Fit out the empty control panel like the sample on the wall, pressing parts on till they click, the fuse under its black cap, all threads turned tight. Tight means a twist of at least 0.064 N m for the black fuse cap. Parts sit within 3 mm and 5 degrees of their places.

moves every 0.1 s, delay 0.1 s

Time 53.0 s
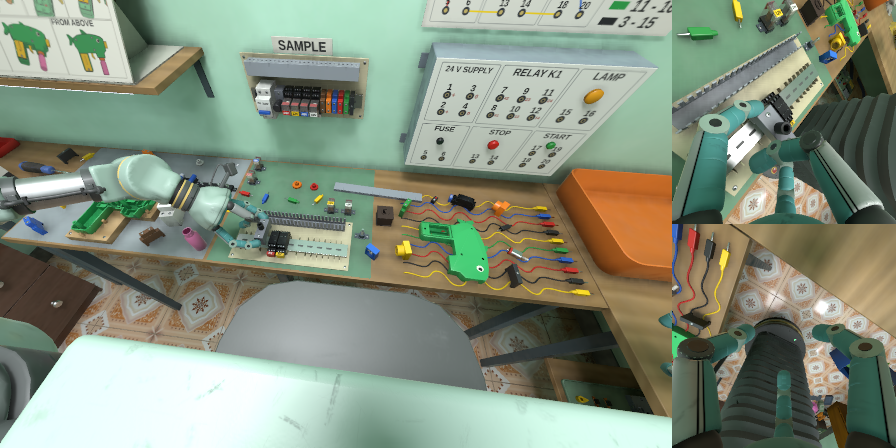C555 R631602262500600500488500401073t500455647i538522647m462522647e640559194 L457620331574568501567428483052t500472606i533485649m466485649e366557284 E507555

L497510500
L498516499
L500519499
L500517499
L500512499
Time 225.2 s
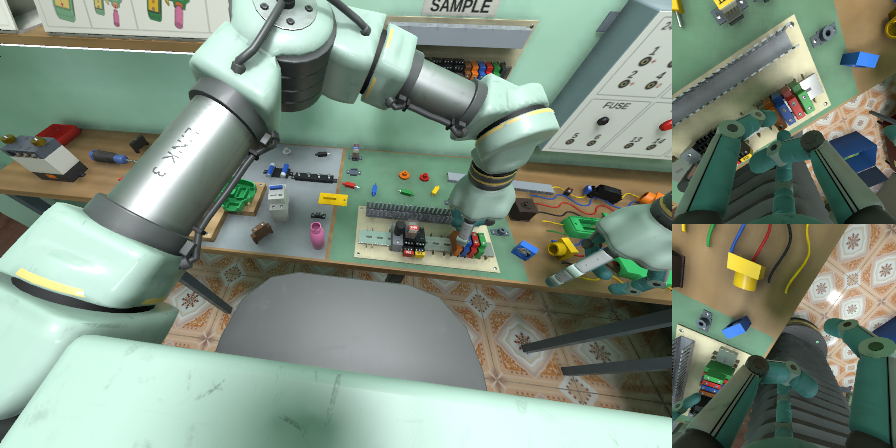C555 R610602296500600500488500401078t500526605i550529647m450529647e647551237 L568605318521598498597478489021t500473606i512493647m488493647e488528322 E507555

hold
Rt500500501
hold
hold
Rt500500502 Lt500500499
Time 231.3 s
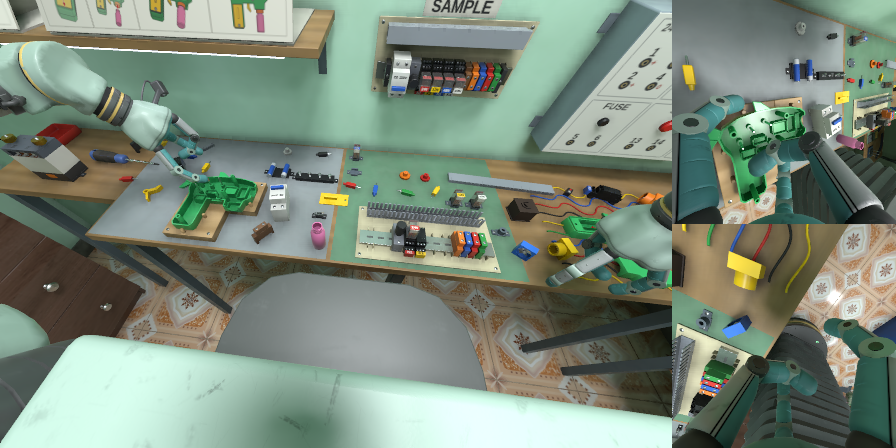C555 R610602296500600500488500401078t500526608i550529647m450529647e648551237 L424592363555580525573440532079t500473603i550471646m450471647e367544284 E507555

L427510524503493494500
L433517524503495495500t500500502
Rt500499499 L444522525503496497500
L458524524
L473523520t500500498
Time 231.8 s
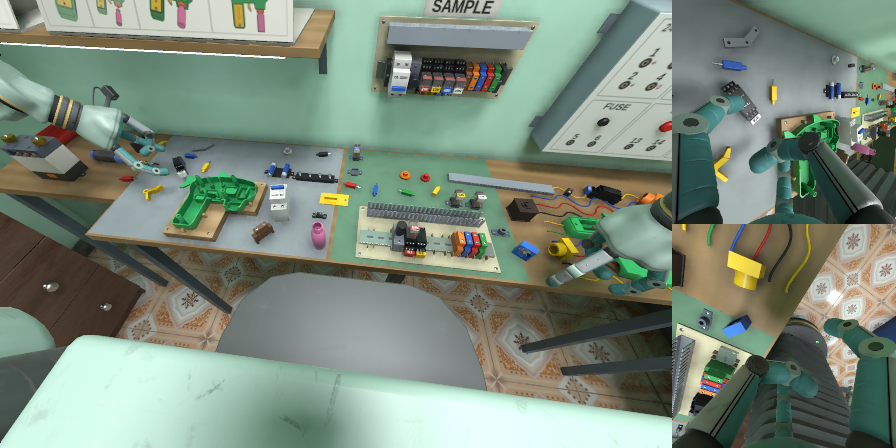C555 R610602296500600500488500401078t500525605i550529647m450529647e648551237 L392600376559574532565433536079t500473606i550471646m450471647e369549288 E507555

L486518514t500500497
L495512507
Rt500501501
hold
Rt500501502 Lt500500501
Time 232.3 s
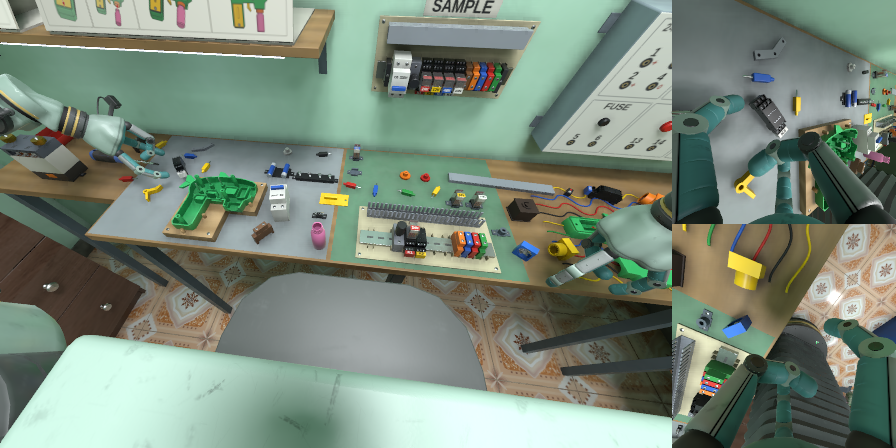C555 R610602296500600500488500401078t500526606i550529647m450529647e648551237 L388606380559574533565433536079t500473603i550471646m450471647e372551293 E507555

Rt500500502
Lt500500502
Rt500500498
Rt500500497 Lt500500502
hold
hold
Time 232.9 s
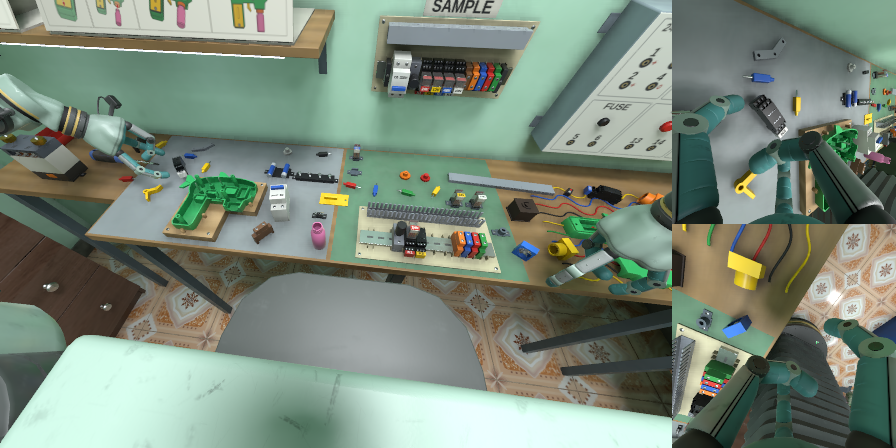C555 R610602296500600500488500401078t500526605i550529647m450529647e648551237 L388606380558574533565433536079t500473606i550471646m450471647e372551293 E507555

L501498499t500500498
Lt500501497
Rt500500501
L501498499
hold
Rt500500502
L502500500t500499501
Rt500500502 L508507502500499500500
L514514505t500499502
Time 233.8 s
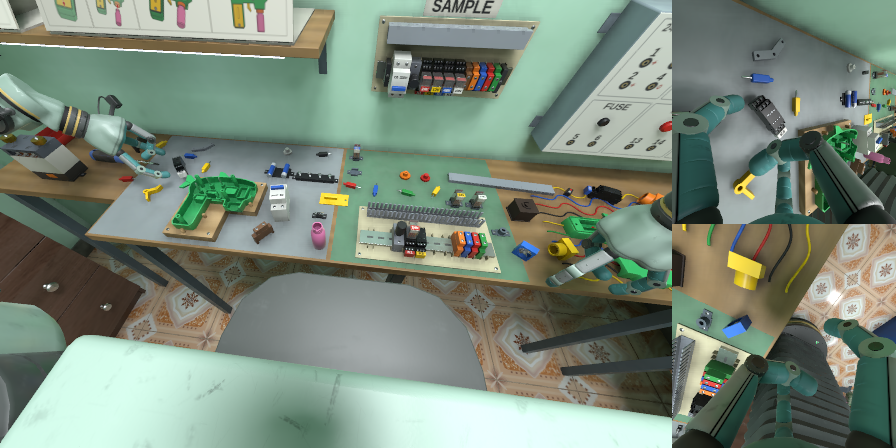C555 R610602296500600500488500401078t500526607i550529647m450529647e648551237 L389606380558574533565433536079t500473604i550471646m450471647e372551293 E507555

Rt500500498 L516517506t500500502
L514515506t500500501
L509509503t500500498
Rt500499499 L504503501500500500500t500500497
hold
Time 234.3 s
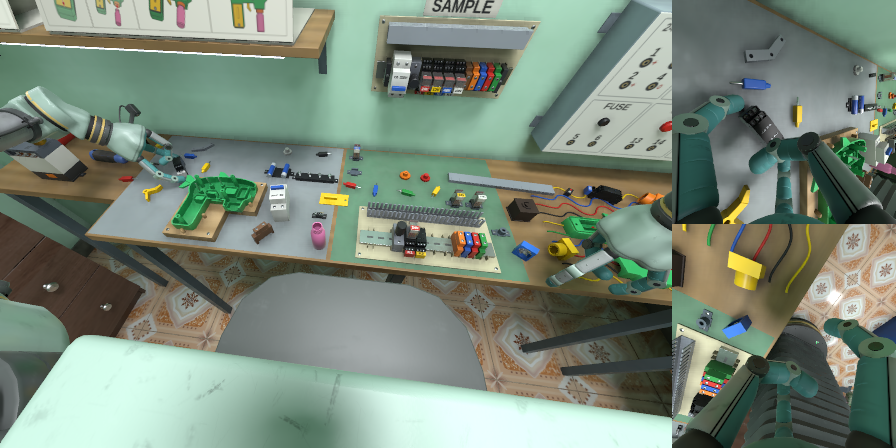C555 R610602296500600500488500401078t500526605i550529647m450529647e648551237 L394613383558574533565433537079t500473604i550471646m450471647e373554295 E507555

hold
hold
Li491505501m508505500
Rt500501501 Lt500500501i483510500m518510500
hold
Rt500501502 Lt500500502m512507500
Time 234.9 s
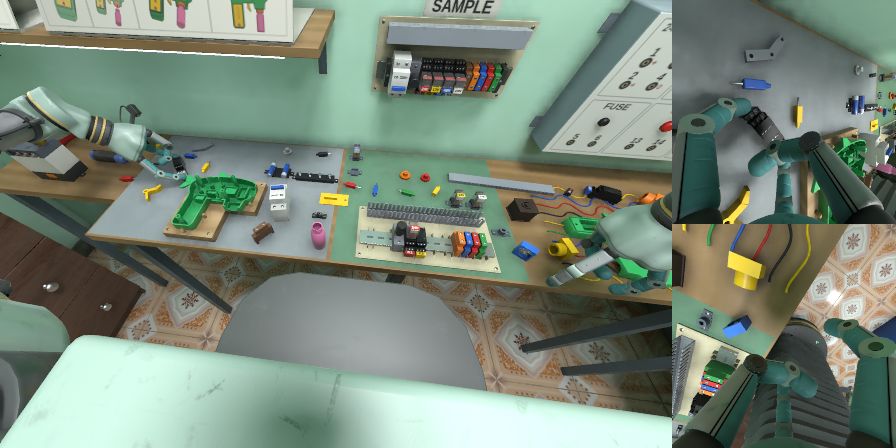C555 R610602296500600500488500401078t500526606i550529647m450529647e648551237 L394613383558574533565433537065t500473603i542478647m458478647e373554296 E507555

Rt500500502 Lt500500502i482507498m519508497
Lt500500502i481506498m519507497
Rt500500498 Lm519505497
Rt500500497
Lm519502497
hold
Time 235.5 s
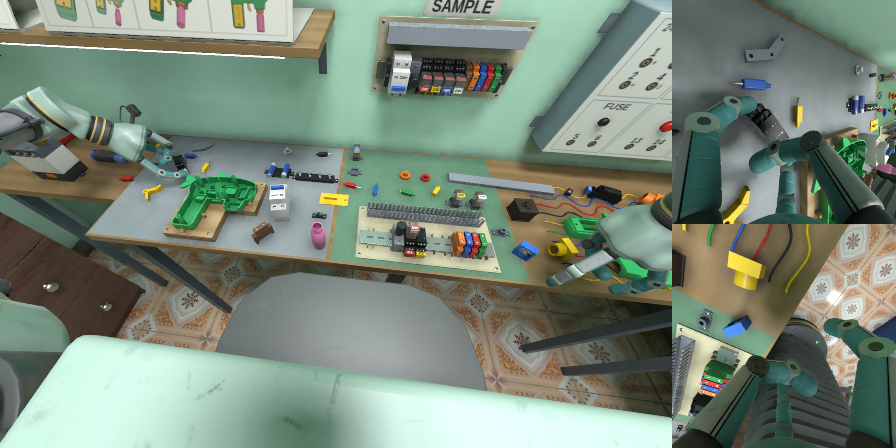C555 R610602296500600500488500401078t500526605i550529647m450529647e648551237 L394613383558574533565433537063t500473606i541481648m459481647e373554296 E507555

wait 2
Rt500500501 L499491498
L498481496
L494469490501500500500
Rt500500502 L495461482502500499500
L512460473
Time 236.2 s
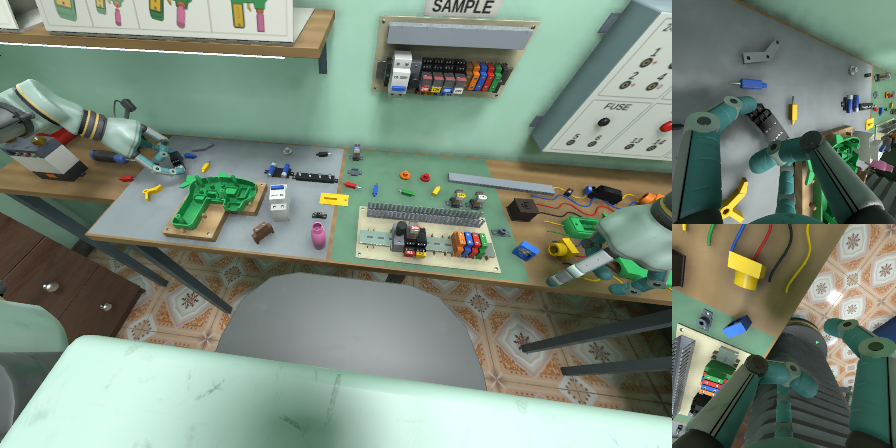C555 R610602296500600500488500401078t500526605i550529647m450529647e648551237 L393608382558574533565433536063t500473606i542481648m459481648e372552294 E507555

Rt500500502 L535463468502501499500e482488465
L555470469500503500500
Rt500500498 L564477473499505501500
Rt500500497 L568484477497507501500
L569490478497508502500
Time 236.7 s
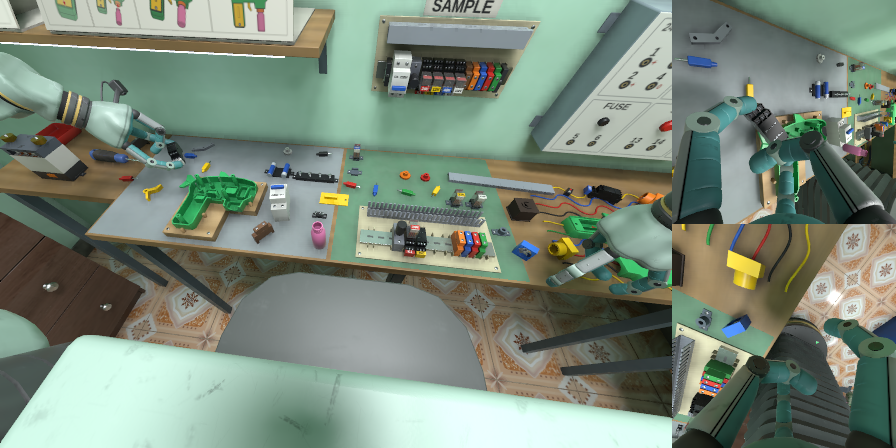C555 R610602296500600500488500401078t500526607i550529647m450529647e648551237 L412592369559574532566433533063t500473606i542481648m459481648e365546281 E507555

L569494477497508502500
L569496475498508502500
L569497475499508501500e511488519
Rt500500501 L569497476499508501500e515485524
L568496477498508501500e520482529
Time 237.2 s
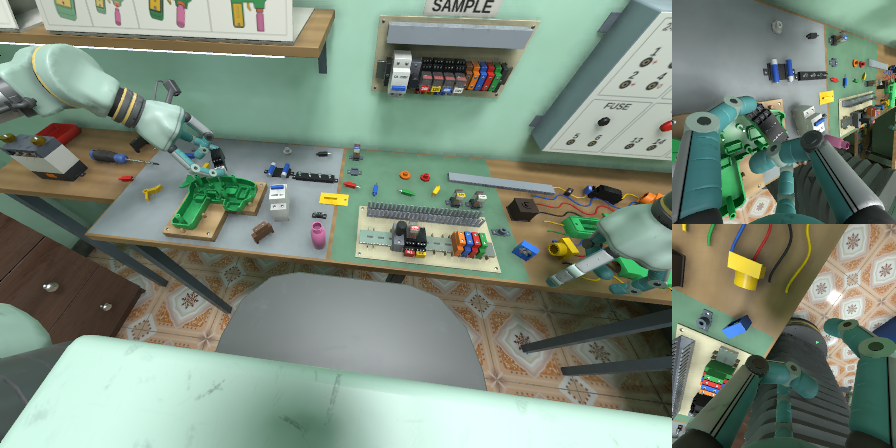C555 R610602296500600500488500401078t500526605i550529647m450529647e648551237 L443591359560577522572436527063t500473606i542481648m459481648e369542288 E507555

L568496477497509501500
Rt500500502 L568496477497509501500
L569496477498509501500
Rt500500502 L569498476499509501500
L568498475499509500500e543483539
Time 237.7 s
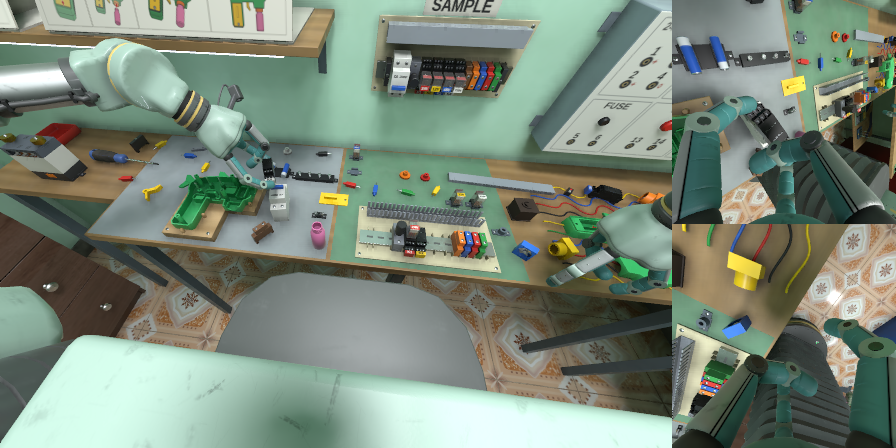C555 R610602296500600500488500401078t500526607i550529647m450529647e647551237 L471589350561579512576438520063t500473606i542481648m459481648e379535300 E507555

Rt500500498 L568498476498509500500
Rt500499497 L568497477498508500500
L568497477498508500500
L568497476498508499500
L568497476498508499500e561492529
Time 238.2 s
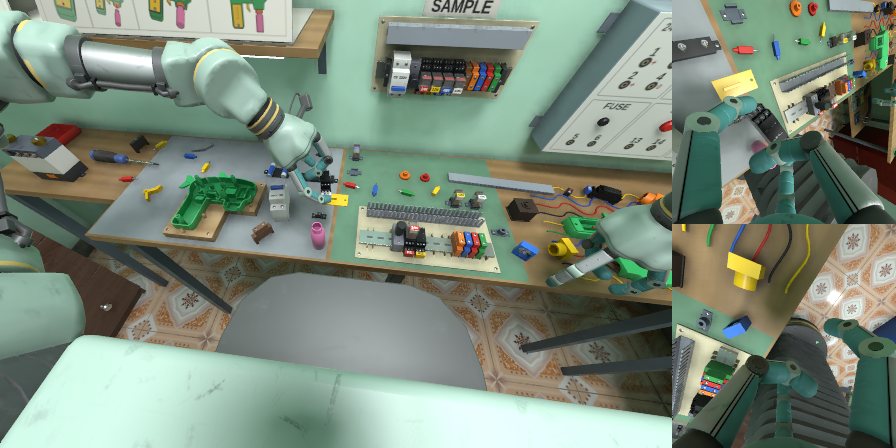C555 R610603296500600500488500401078t500525605i550529647m450529647e647551237 L502589339561580502579440512063t500473606i542481648m459481648e400528317 E507555

L568497476498508499500e563491525
L568498477498508499500
Rt500501501 L568499476499507499500
L567503476499506499500
L566508477499506498500
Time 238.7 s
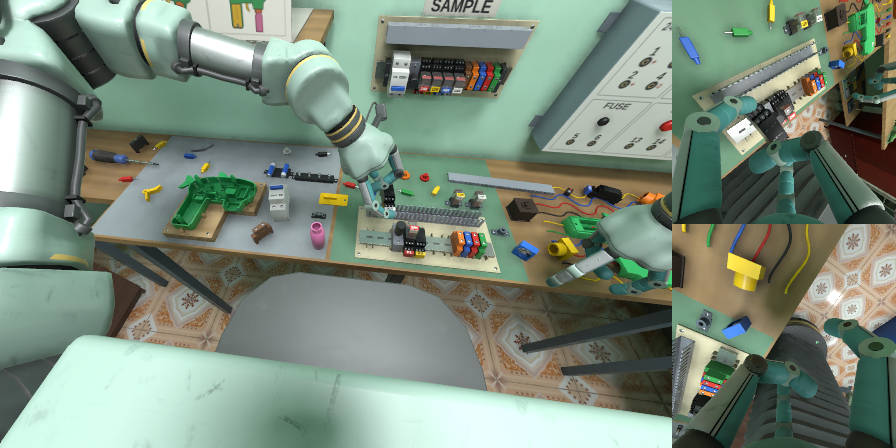C555 R610602296500600500488500401078t500525605i550529647m450529647e647551237 L536589327561579491580439503063t500473606i542481648m459481648e435525329 E507555

Rt500500502 L561518478499505498500
L554528480499505498500
L538534485
Rt500500498 L522536490500502499500
Rt500500497 L508531495e517517502
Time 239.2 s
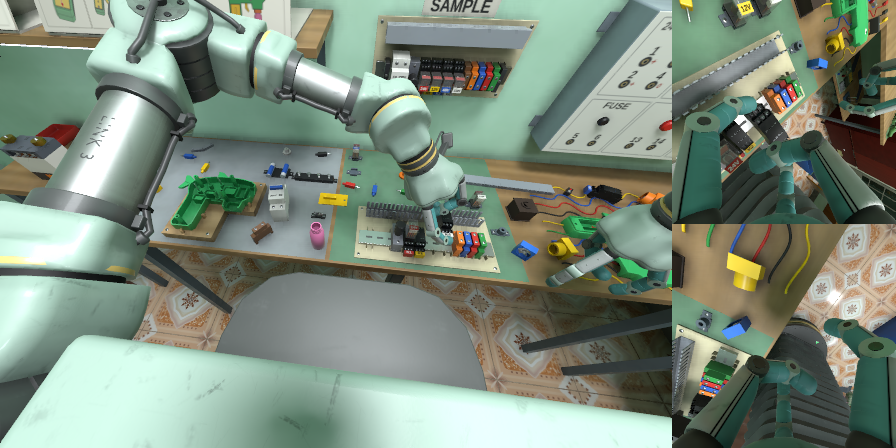C555 R610603296500600500488500401078t500526608i550529647m450529647e647551237 L559598319561578485579438498063t500473606i542481648m459481648e456532332 E507555

L502523497
L499512499
hold
hold
Rt500500501
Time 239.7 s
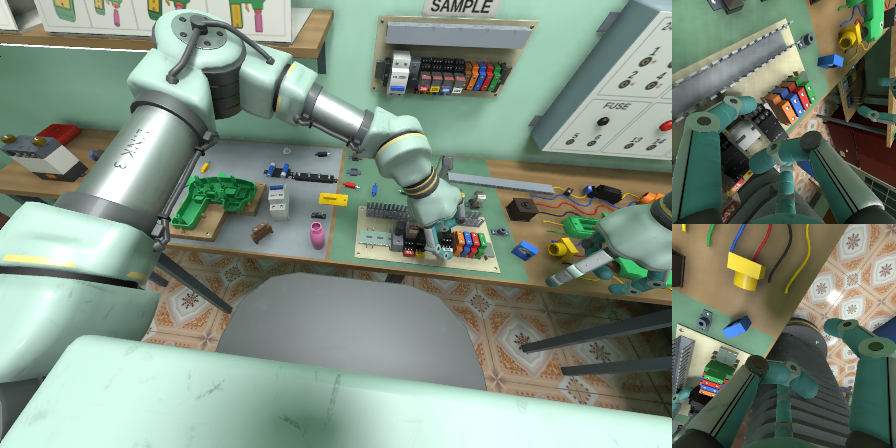C555 R610602296500600500488500401078t500526605i550529647m450529647e647551237 L562608318561578485578438498063t500473606i542481648m459481648e460537333 E507555

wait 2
Rt500500502
hold
Rt500500502
L498499499
Rt500500498
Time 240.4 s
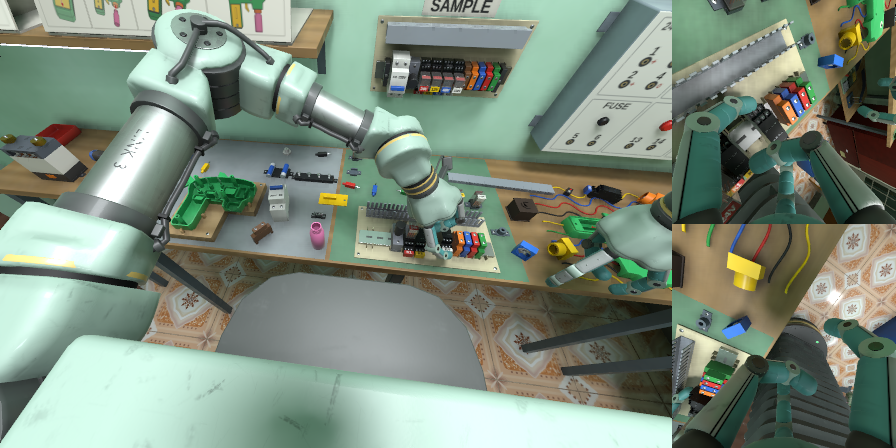C555 R610602296500600500488500401078t500526608i550529647m450529647e647551237 L562608318561578485578438498063t500473606i542481648m459481648e460537333 E507555

Rt500500497
hold
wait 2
L498499499
L498501499
Rt500500501 L498504499499500499500
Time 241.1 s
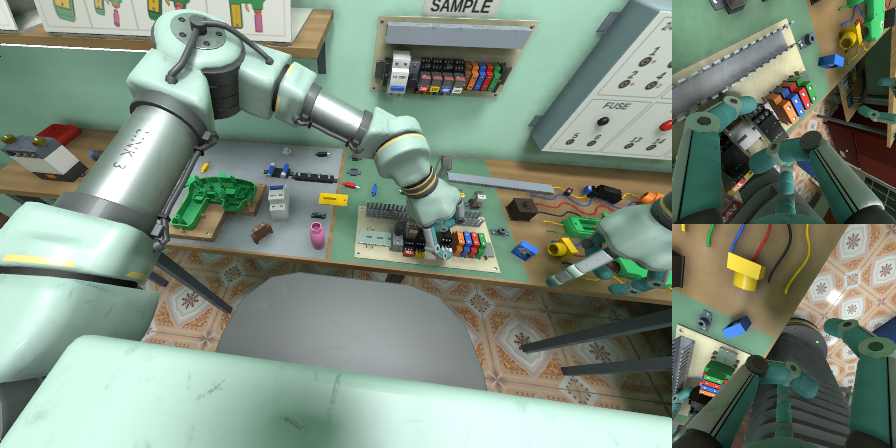C555 R610602296500600500488500401078t500526605i550529647m450529647e647551237 L562608318561578485578438498063t500473606i542481648m459481648e460537333 E507555

L498506499
Rt500500502 L499506499
L499504499
Rt500500502 L499502497
Rt500500501 L498501497501500500500
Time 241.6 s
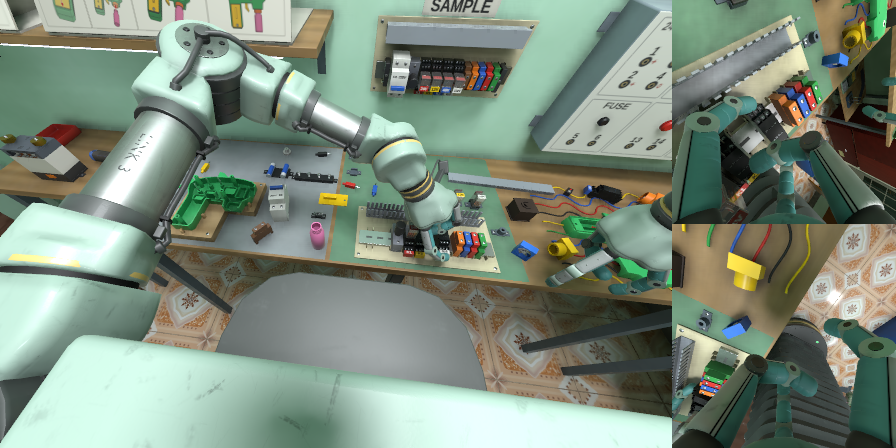C555 R610602296500600500488500401078t500526607i550529647m450529647e647551237 L562611318562577484578437498063t500473606i542481648m459481648e460539333 E507555

Rt500500498 L498501496504500500500
L499501496507500499500
L499501496509500499500
L499501496508500499500
hold
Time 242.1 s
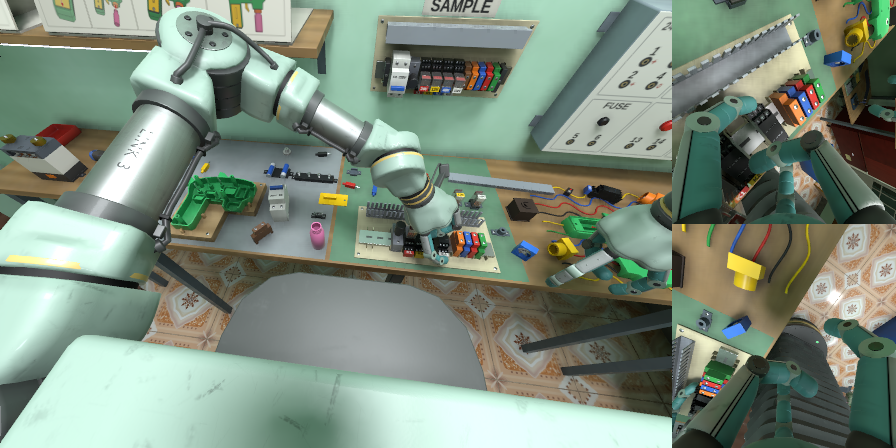C555 R610602296500600500488500401078t500526605i550529647m450529647e647551237 L561612317562578490577437493063t500473606i542481648m459481648e462534332 E507555

hold
hold
Rt500500501
hold
hold
Rt500500502
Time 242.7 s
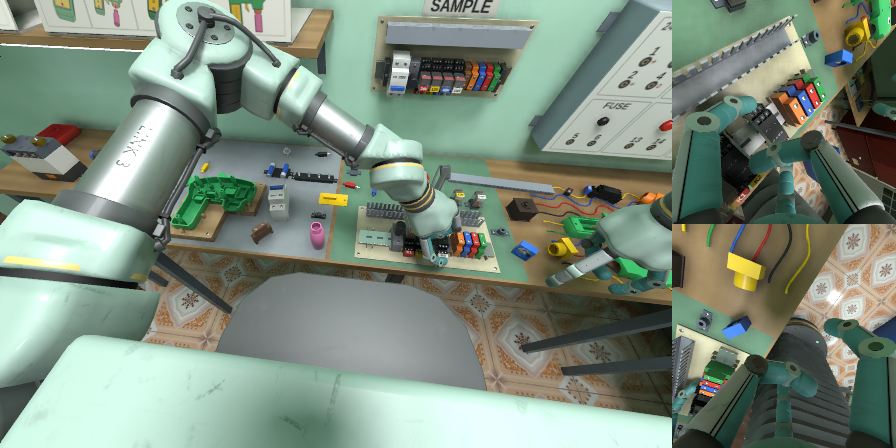C555 R610602296500600500488500401078t500526606i550529647m450529647e647551237 L561612317563578492577437492063t500473606i542481648m459481648e463534332 E507555

Li509495500m490494500
Rt500500501 Li518489499m482489499
Rt500500498 Li521488498m479488498
Rt500500497 Li514491498m486491498
Li501497498m501499499
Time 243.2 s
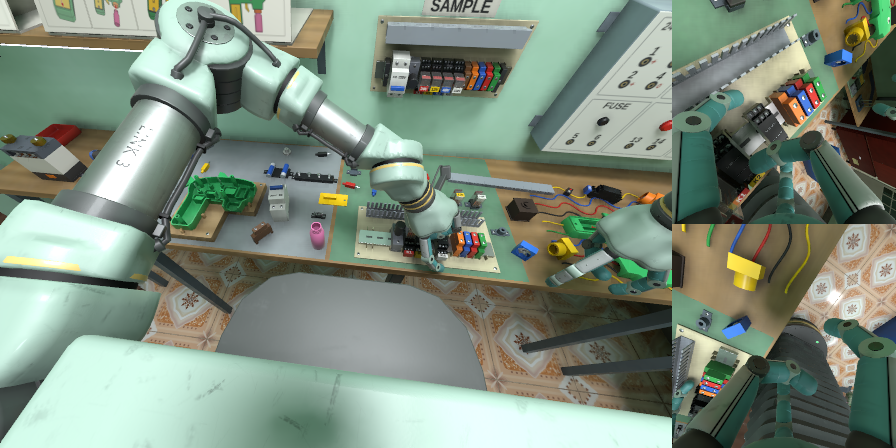C555 R610602296500600500488500401078t500526606i550529647m450529647e647551237 L562612317563578492577437492088t500473606i556472648m441470646e463534332 E507555

Li495499499m508503501
Lt500500499i490501499m509504501
Lt500500498i489503499
Li495503500m503501500
Rt500500501 Li501500501m501499500
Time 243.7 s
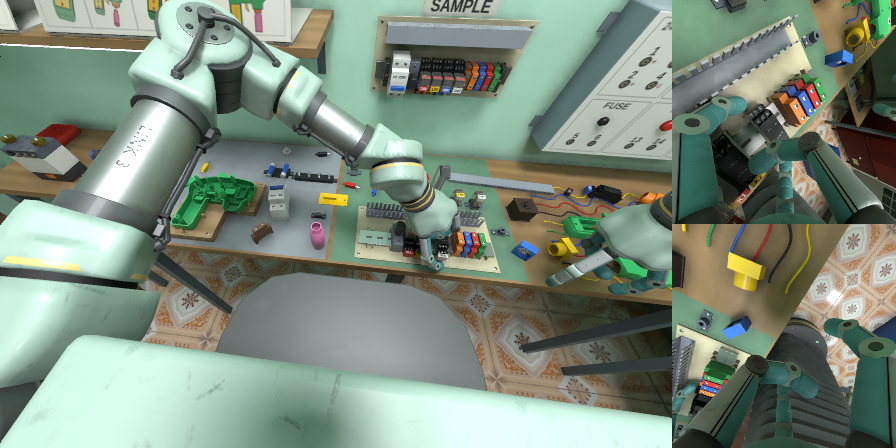C555 R610603296500600500488500401078t500526605i550529647m450529647e647551237 L561612317563578492577437492076t500473604i546473646m449473647e463534332 E507555

Lt500500501i505498501
Rt500500502
Lt500500502m500499500
Rt500500502
Rt500500501 L498498499e502497499
Rt500500498 L498490499
L499481499501500501500t500500498
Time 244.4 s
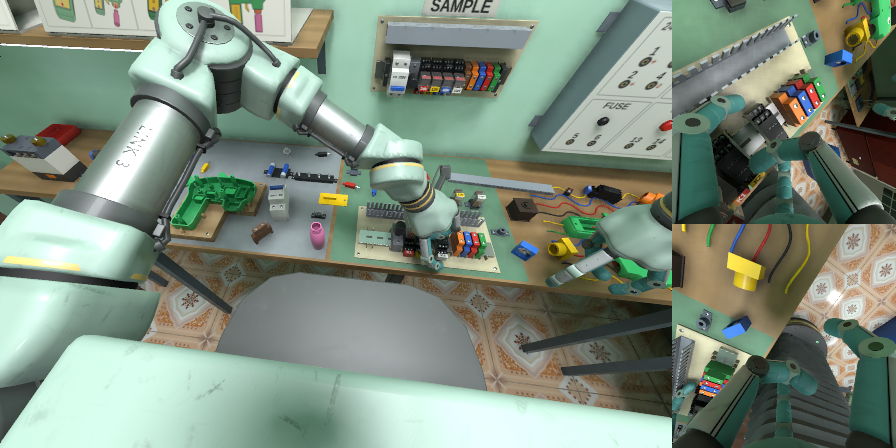C555 R610603296500600500488500401078t500526608i550529647m450529647e647551237 L561612317563578492577437492079t500473606i550471647m450472647e463533332 E507555

L499476500502499509500t500500497
L499477501503500519500
L500485501504500530500
L500494500504501534500
L500503499503501528500t500500501
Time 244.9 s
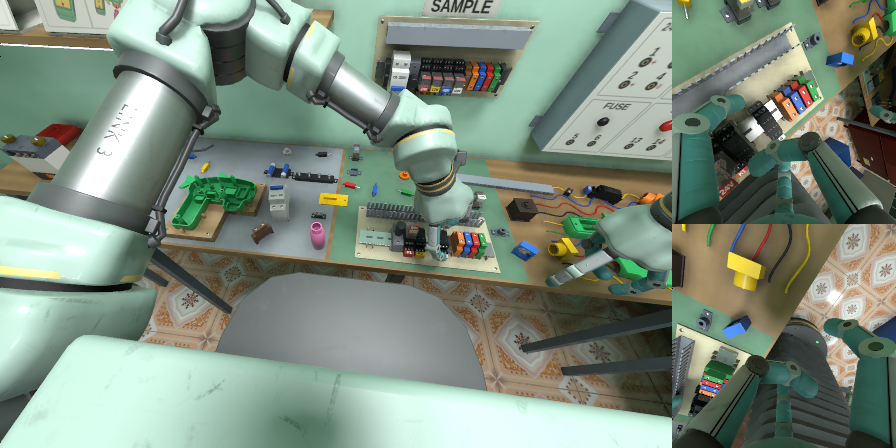C555 R610603296500600500488500401078t500526605i550529647m450529647e647551237 L561605318541591496590459490079t500473603i550472647m450471647e476520324 E507555

Rt500500501 L499508500502500517500
L498507500501500507500t500500502
Lt500500502
Rt500500502
hold
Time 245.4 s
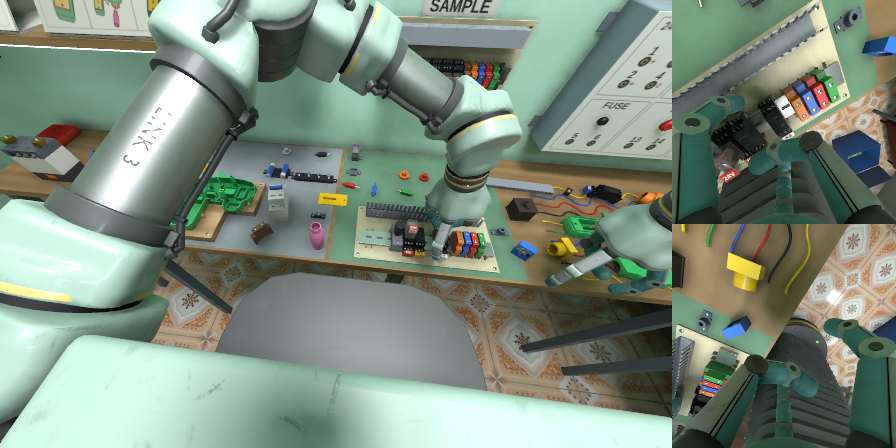C555 R610603296500600500488500401078t500526606i550529647m450529647e647551237 L560607319521598498597478489079t500472605i550472647m450471647e483519321 E507555

Rt500500501
Rt500500498 Lt500500498
Rt500500497 Lt500501497
Li481510500m519511500
Li486508502m514508502
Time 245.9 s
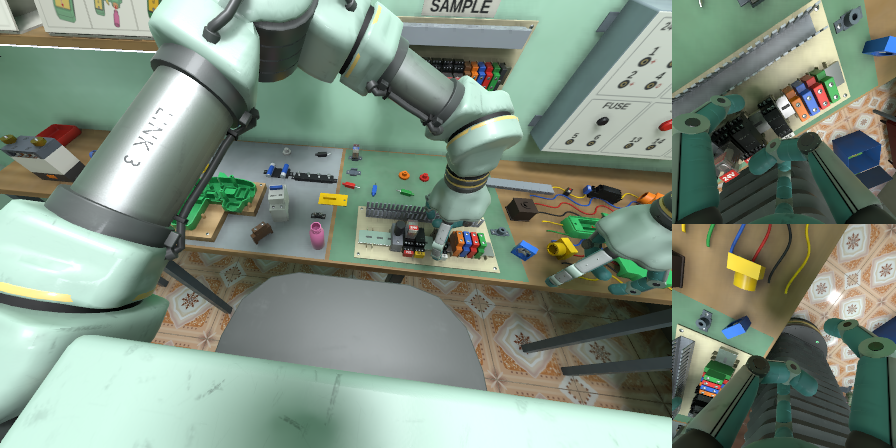C555 R610603296500600500488500401078t500526605i550529647m450529647e647551237 L560607319521598498597478488078t500473604i550472647m450472647e483519321 E507555

Li487507502m514507502
Li488507501m513507501
Rt500500501 Lt500499501i487508500m514508500
Lt500499502i486508499m514508499
Li486508498m514508498
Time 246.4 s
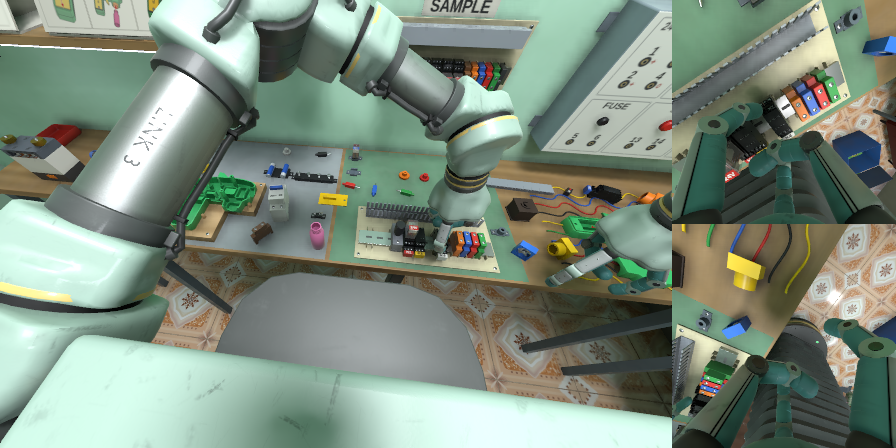C555 R610603296500600500488500401078t500526605i550529647m450529647e647551237 L560607319521598498597478489043t500473603i527484649m473485649e483519321 E507555

Rt500500502 Lt500500502i488507498m511507498
hold
Rt500500502 Lm504502499
hold
Rt500500498
